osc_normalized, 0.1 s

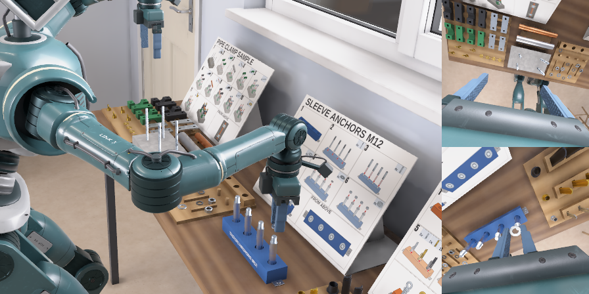R 462 -438 893, -1 0 -100, -26 -96 0, 22. L 402 253 1089, 0 0 -100, 0 -100 0, 110. Base. Camera -84 -1330 1547, 38 82 -42, 92 -40 4

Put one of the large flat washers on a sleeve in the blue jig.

[0.004, -0.005, -0.008, 0.000, 0.000, 0.000, 0.99, 0.000, 0.000, 0.000, 0.000, 0.000, 0.000, -1.00, 0.000, 0.000, 0.000]
